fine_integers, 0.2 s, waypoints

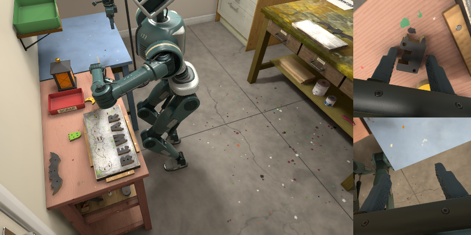R 285 -389 228, 0 0 -100, -1 -100 0, 70. L 380 68 16, 0 0 -100, 59 81 0, 47. Base. Camera 190 1178 1027, -14 -65 -74, -98 20 1
28530,-38919,22779,-31394,86,47,7040,38045,6826,1621,9704,29862,-46,4684,0,0,0

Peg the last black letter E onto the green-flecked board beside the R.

28504,-38936,22704,-31396,85,47,7040,38101,6732,1499,9712,29855,-60,4684,-4,-6,-3
